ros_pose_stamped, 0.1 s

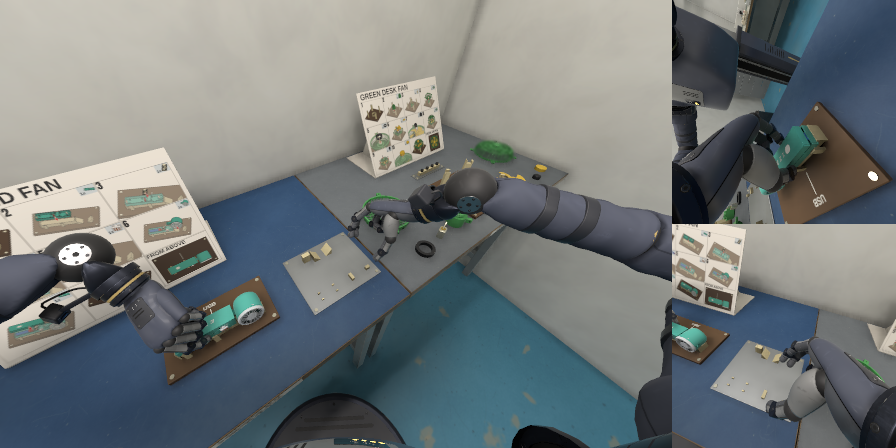R 440 -81 122, -23 40 -89, 84 54 2, 62, tips 15 8 124, 24 85 125, 6 85 125, -10 40 66, -21 39 59. L 299 250 48, 27 -39 -88, 86 52 3, 16, tips 14 -25 124, 16 -67 125, 7 -45 63, -10 -43 56, -22 -42 51. Base. Camera 129 -4 503, 70 -3 -71, -4 -100 0
right_pose: {position: {x: 0.4401, y: -0.0813, z: 0.1221}, orientation: {x: -0.464, y: -0.854, z: -0.122, w: 0.203}}
right_gripper: {position: 0.0624}
right_thumb: {thumb_x: 0.0151, thumb_y: 0.0080, thumb_z: 0.1244}
right_index: {index_x: 0.0238, index_y: 0.0853, index_z: 0.1253}
right_middle: {middle_x: 0.0061, middle_y: 0.0854, middle_z: 0.1252}
right_ring: {ring_x: -0.0100, ring_y: 0.0403, ring_z: 0.0655}
right_little: {little_x: -0.0210, little_y: 0.0388, little_z: 0.0595}
left_pose: {position: {x: 0.2991, y: 0.2501, z: 0.0476}, orientation: {x: 0.479, y: 0.843, z: -0.109, w: 0.220}}
left_gripper: {position: 0.0162}
left_thumb: {thumb_x: 0.0142, thumb_y: -0.0250, thumb_z: 0.1237}
left_index: {index_x: 0.0161, index_y: -0.0674, index_z: 0.1248}
left_middle: {middle_x: 0.0067, middle_y: -0.0450, middle_z: 0.0628}
left_ring: {ring_x: -0.0098, ring_y: -0.0429, ring_z: 0.0561}
left_little: {little_x: -0.0217, little_y: -0.0420, little_z: 0.0506}
base: {forward: 0.0000, left: 0.0000, turn_left: 0.000}

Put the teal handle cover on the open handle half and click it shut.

right_pose: {position: {x: 0.4415, y: -0.0807, z: 0.1218}, orientation: {x: -0.464, y: -0.853, z: -0.121, w: 0.204}}
right_gripper: {position: 0.0619}
right_thumb: {thumb_x: 0.0153, thumb_y: 0.0080, thumb_z: 0.1244}
right_index: {index_x: 0.0238, index_y: 0.0855, index_z: 0.1253}
right_middle: {middle_x: 0.0061, middle_y: 0.0856, middle_z: 0.1252}
right_ring: {ring_x: -0.0101, ring_y: 0.0411, ring_z: 0.0648}
right_little: {little_x: -0.0206, little_y: 0.0388, little_z: 0.0595}
left_pose: {position: {x: 0.3006, y: 0.2512, z: 0.0370}, orientation: {x: 0.481, y: 0.843, z: -0.107, w: 0.217}}
left_gripper: {position: 0.0007}
left_thumb: {thumb_x: 0.0179, thumb_y: -0.0522, thumb_z: 0.1149}
left_index: {index_x: 0.0193, index_y: -0.0417, index_z: 0.1160}
left_middle: {middle_x: 0.0067, middle_y: -0.0450, middle_z: 0.0627}
left_ring: {ring_x: -0.0099, ring_y: -0.0431, ring_z: 0.0560}
left_little: {little_x: -0.0212, little_y: -0.0416, little_z: 0.0508}
